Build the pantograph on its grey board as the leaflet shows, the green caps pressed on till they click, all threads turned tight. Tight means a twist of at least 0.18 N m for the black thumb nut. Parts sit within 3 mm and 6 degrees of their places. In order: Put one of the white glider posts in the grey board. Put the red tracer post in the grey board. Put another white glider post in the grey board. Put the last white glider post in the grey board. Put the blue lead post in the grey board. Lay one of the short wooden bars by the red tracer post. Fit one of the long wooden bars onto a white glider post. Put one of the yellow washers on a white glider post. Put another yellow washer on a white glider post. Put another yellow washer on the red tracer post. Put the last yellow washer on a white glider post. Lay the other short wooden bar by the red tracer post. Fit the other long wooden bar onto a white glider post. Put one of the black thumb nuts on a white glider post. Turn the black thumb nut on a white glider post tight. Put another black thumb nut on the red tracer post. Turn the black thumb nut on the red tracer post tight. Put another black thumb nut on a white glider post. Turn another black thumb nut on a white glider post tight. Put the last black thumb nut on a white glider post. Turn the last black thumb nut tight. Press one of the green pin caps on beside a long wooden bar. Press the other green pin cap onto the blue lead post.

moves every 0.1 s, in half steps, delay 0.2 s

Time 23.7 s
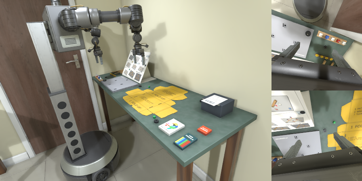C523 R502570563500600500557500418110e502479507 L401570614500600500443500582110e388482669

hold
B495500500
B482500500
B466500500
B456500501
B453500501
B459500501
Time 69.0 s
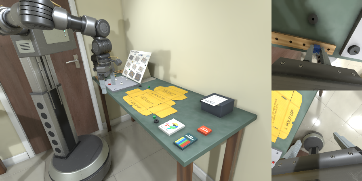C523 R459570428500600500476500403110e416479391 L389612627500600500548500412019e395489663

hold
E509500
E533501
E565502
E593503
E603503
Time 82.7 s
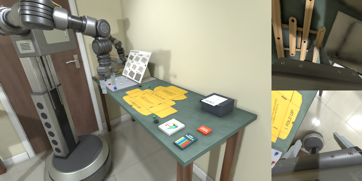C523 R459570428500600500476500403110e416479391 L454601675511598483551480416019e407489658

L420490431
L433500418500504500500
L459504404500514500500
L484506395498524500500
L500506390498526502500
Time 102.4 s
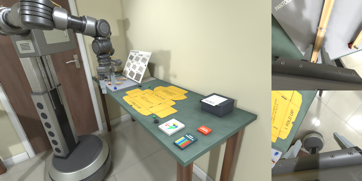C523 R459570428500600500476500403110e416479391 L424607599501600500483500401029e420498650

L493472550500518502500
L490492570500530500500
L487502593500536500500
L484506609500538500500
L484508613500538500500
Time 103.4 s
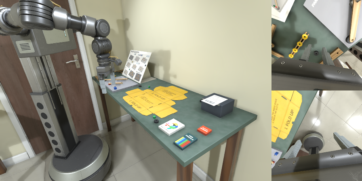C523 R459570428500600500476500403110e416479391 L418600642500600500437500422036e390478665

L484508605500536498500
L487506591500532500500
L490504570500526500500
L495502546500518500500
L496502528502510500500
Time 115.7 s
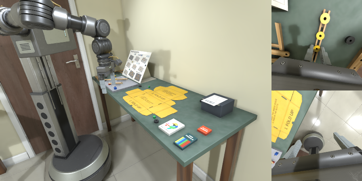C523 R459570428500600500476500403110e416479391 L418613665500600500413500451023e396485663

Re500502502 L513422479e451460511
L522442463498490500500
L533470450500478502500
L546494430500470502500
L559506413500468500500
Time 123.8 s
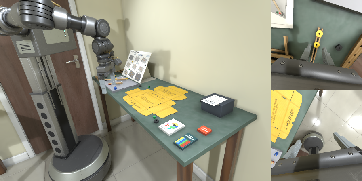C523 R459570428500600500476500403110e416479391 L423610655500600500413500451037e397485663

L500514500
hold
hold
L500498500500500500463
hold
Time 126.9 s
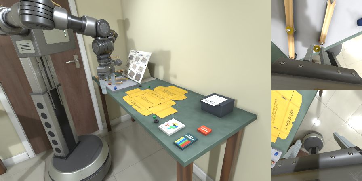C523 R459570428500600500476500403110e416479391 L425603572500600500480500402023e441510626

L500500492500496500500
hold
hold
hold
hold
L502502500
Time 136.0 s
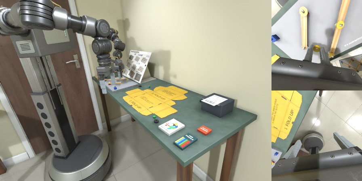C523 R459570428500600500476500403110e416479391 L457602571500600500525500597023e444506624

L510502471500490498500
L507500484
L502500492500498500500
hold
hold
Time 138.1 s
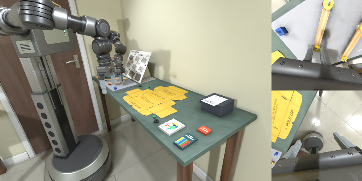C523 R459570428500600500476500403110e416479391 L457608564500600500517500599023e447511617

L500510500
L500508500
hold
L500500500
hold
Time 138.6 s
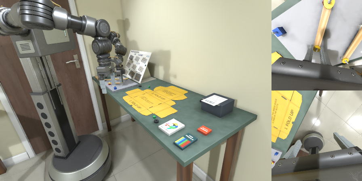C523 R459570428500600500476500403110e416479391 L457610564500600500517500599023e446512616

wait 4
L500500500500500500511
hold
hold
hold
L498498500
L498480500
L500458500500500500495
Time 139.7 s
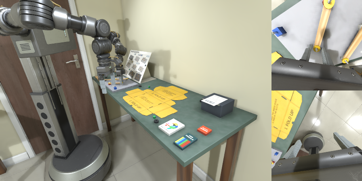C523 R459570428500600500476500403110e416479391 L457610564500600500517500599034e446512616

L499444516500498500500
L496442540500494500500
L492460570500488500500
L487486593500484500500
L486502605500484500500
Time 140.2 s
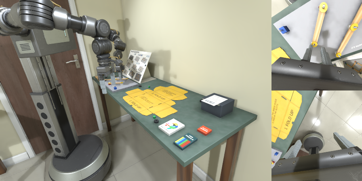C523 R459570428500600500476500403110e416479391 L457598569500600500514500599029e444505626

L488504609500484500500
L488504609500482500500
L486504605500482500500e436468564
L488504607500482500500e439464557
L488504607500482500500
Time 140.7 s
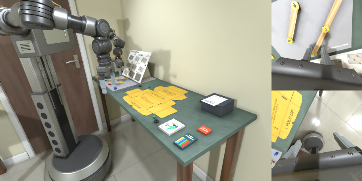C523 R459570428500600500476500403110e416479391 L453599597500600500498500600029e427498645

L488504609500484500500
L486504609500484500500
L486504607500482500500
L488504605500482500500
L488504607500482500500
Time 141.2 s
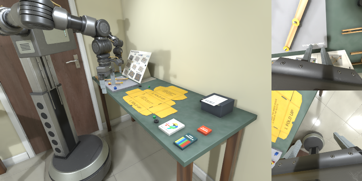C523 R459570428500600500476500403110e416479391 L450600626500600500482500598029e412491656

L488504607500482500500
L488504607500484500500
L488504609502484500500
L488504607502482498500
L486504605500482498500
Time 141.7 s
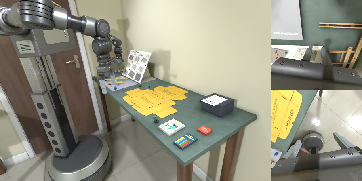C523 R459570428500600500476500403110e416479391 L447601655499600499467500594029e404487660

L486504605500484500500
L488504599500484500500
L491502584502486500500
L492502564502490500500
L496502542500494500500
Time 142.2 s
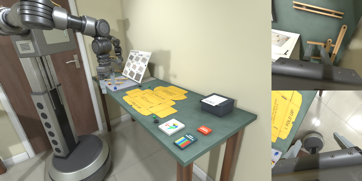C523 R459570428500600500476500403110e416479391 L443602682500600499452501588029e404489660

L497500524500496500500
L497500514
L497500512502498500500
L500500508
hold
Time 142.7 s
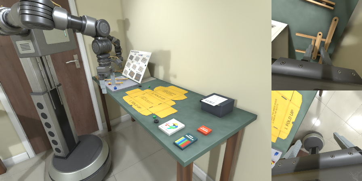C523 R459570428500600500476500403110e416479391 L442602691500600500449500586029e405492659

hold
L500518498
L500538498
L500548498
L500548500
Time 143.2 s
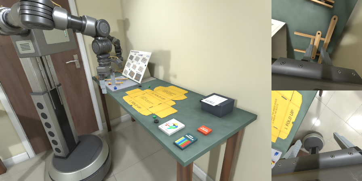C523 R459570428500600500476500403110e416479391 L442605691500600500448500586029e407495658

L500540500e517530485
L498528500
L500512500
hold
L500500500
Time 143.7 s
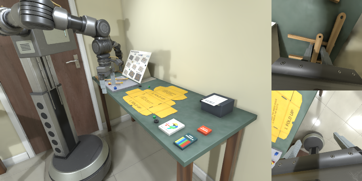C523 R459570428500600500476500403110e416479391 L442615692500600500448500586029e411502654

L500500500500500500471
hold
hold
hold
hold
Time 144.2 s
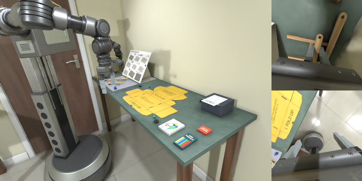C523 R459570428500600500476500403110e416479391 L442615691500600500448500586019e411503654

hold
L500476500
L498448498
L493424490
L483416473498504500500
L469436448498526500500
L456466425500550500500
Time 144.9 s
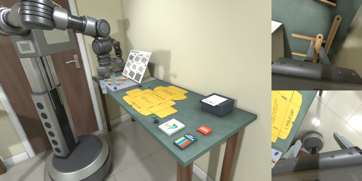C523 R459570428500600500476500403110e416479391 L441604690500600501448500586019e403489660

L447488411500562500500
L444498401498562500500
L444502393498560502500
L452502393498558502500
L470502398498560500500
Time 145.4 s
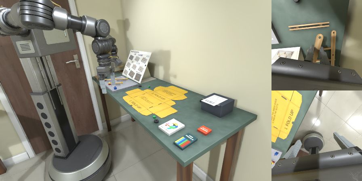C523 R459570428500600500476500403110e416479391 L429597668500600501493500600019e390477665

L487504405500564500500
L503506404500568500500
L514508403500574502500
L522510399498576502500
L524510397498574500500
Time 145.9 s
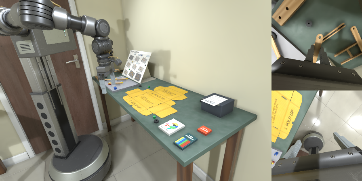C523 R459570428500600500476500403110e416479391 L424598642500600500550500587019e394480664

L526508395500574500500
L526508397500576500500e572546466
L528510395500576500500e578548458
L530508396500576500500e583546451
L524510397500574500500e579548444
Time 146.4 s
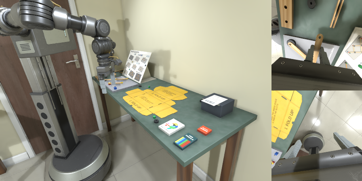C523 R459570428500600500476500403110e416479391 L431601615500600500594500534019e411493656

L524508403500570500500e574546440
L521506417500558500500e563538443
L516504435500546500500
L508504460500530500500
L505502478500516500500
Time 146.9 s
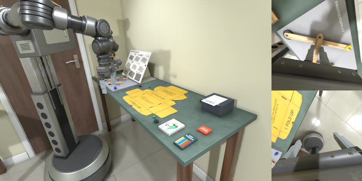C523 R459570428500600500476500403110e416479391 L437603590500600500596500473019e429503642

L502500492500506500500
hold
hold
hold
L496502502
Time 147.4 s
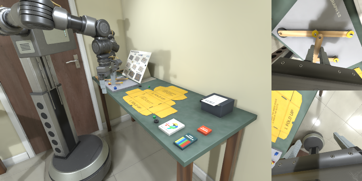C523 R459570428500600500476500403110e416479391 L438603586500600500593500462019e431505639

L494504504
L492506504
L492506502
L492504502
L492504504
L492504504500502500500
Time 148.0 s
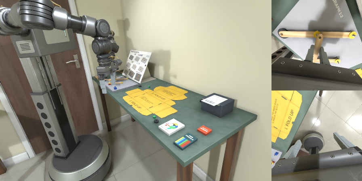C523 R459570428500600500476500403110e416479391 L436604587500600500593500463019e430505640

L492506504
L496508502
L498510500
L500510498
L500510500
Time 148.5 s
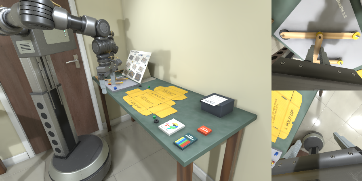C523 R459570428500600500476500403110e416479391 L435606587500600500592500462019e429506641

L500510500
L500510500
L500510500
L500510500
hold
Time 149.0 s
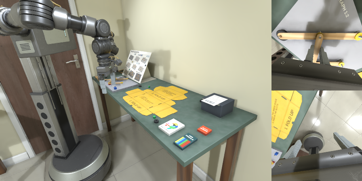C523 R459570428500600500476500403110e416479391 L435609587500600500592500462019e429508640

L500500500
hold
hold
hold
hold
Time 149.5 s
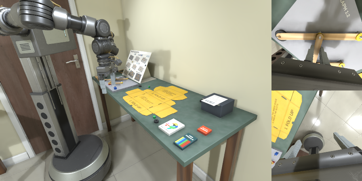C523 R459570428500600500476500403110e416479391 L435609587500600500592500462019e429508640

hold
L498500500500500500510
hold
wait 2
L500496500
L500476500
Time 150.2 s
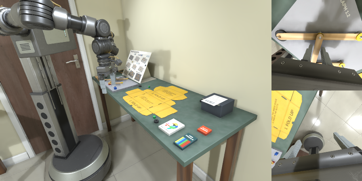C523 R459570428500600500476500403110e416479391 L435610587500600500592500462029e429508640

L500454504
L499444518500502498500
L498448540500506500500
L496470568500512500500
L495492592500516500500
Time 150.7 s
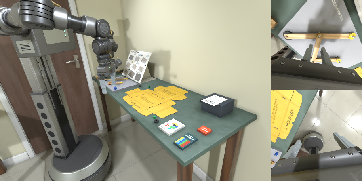C523 R459570428500600500476500403110e416479391 L435599591500600500592500460029e426501645

L492504606500518500500
L494504610500518500500
L494504610500518500500
L494504608500518500500
L494504608500520500500
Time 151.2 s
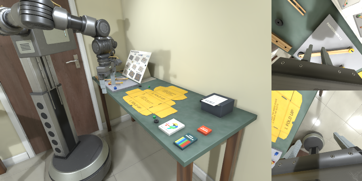C523 R459570429500600500476500403110e416479391 L433599618500600500584500446029e407490658

L494506608500520500500
L494506608500518500500
L494504608500518500500
L494504608500518498500
L494504608500520498500
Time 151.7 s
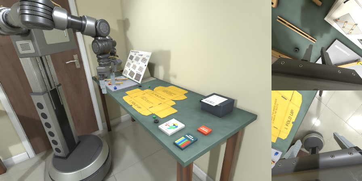C523 R459570428500600500476500403110e416479391 L431600647499600500574500432029e396482663

L492506608500520500500
L494504608502518500500
L494504608502518500500
L494504604500518500500
L495504590500516500500
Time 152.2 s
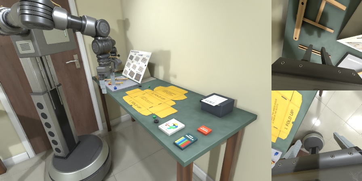C523 R459570428500600500476500403110e416479391 L430601676500600500561500421029e394481664

L496504574502512500500
L497502550502508498500
L498502528
L499500518500504500500
L499500514
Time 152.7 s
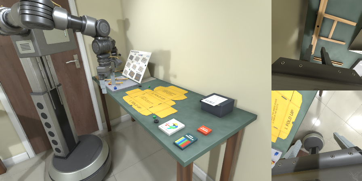C523 R459570428500600500476500403110e416479391 L429602693500600500553500415029e397485663

L500500508
hold
hold
hold
L496518498
L496538498
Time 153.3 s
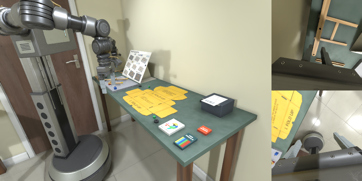C523 R459570428500600500476500403110e416479391 L429602695500600500552500414029e398486662

L496548498
L498548500
L498540500
L498528500
L500514500
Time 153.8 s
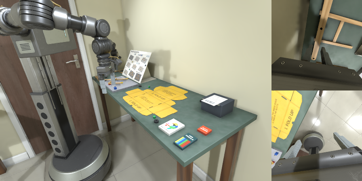C523 R459570428500600500476500403110e416479391 L428613695500600499552500414029e402495660

hold
hold
L500500500502500500471
hold
hold
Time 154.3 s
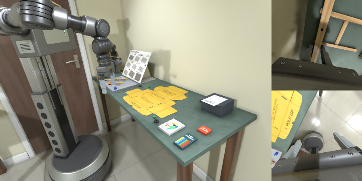C523 R459570428500600500476500403110e416479391 L428615695500600500552500414029e403497659

hold
hold
hold
L500474500
L500446498
L499420488
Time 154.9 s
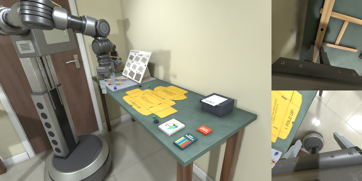C523 R459570428500600500476500403110e416479391 L428615695500600500552501414019e402496659

L500412470498498500500
L499428448498486500500
L502452426498476500500
L503472406500470500500
L504478392500468500500
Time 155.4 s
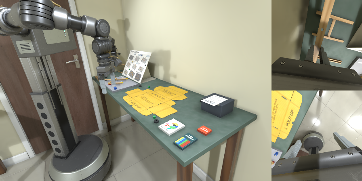C523 R458570428500600500476500403110e416479391 L428596687500600500557500418019e392478664

L504480386498470500500
L504480386498470500500
L504480386498470502500
L504480386498470502500
L504482386500468500500
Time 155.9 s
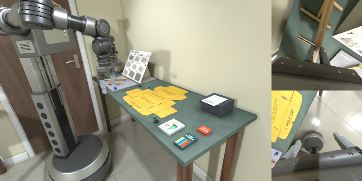C523 R459570428500600500476500403110e416479391 L429590658501600501578500437019e389474665

L506486388500470500500
L512492387500474500500
L516500387498480500500
L522508387
L528516389500496502500e586562463
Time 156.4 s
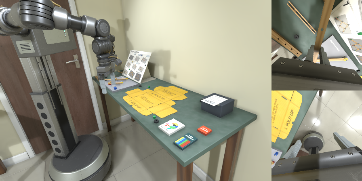C523 R459570428500600500476500403110e416479391 L432587628501600501591500459019e399482662

L532522390
L534524392
L530524390
L530524392
L530524392e587544415
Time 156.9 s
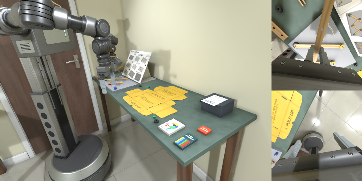C523 R459570428500600500476500403110e416479391 L439592599500600500593501462019e422499648

L530524392e592522405
L534522392e588512399
L534524392e578512396
L530522398e564512399
L527520405e549514405
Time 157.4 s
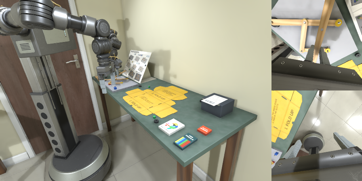C523 R459570428500600500476500403110e416479391 L448598570500600500593501462019e445506623

L520516425
L515512447
L510506469
L505504482
hold
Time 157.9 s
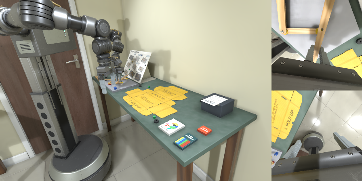C523 R459570428500600500476500403110e416479391 L454603550500600500593501462019e453510605

L500500498
hold
hold
L498500502
L496502502
L492504504
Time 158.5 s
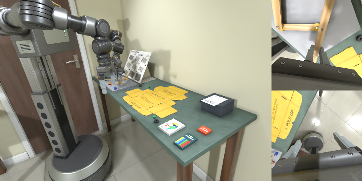C523 R459570428500600500476500403110e416479391 L454603548500600500593500462019e454510604

L492506504
L492506504
L492504504
L492504504
L494504502
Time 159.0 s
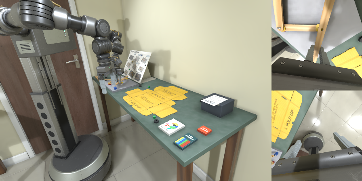C523 R459570428500600500476500403110e416479391 L452604549500600500593500462019e453511604

L494506502
L496508502
L498510500
L500510500
L500510500
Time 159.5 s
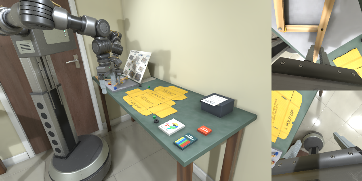C523 R459570428500600500476500403110e416479391 L451606549500600500593501462019e452513605

L500510500
L500510500500500498500
L500510500
L500508500
L500504500
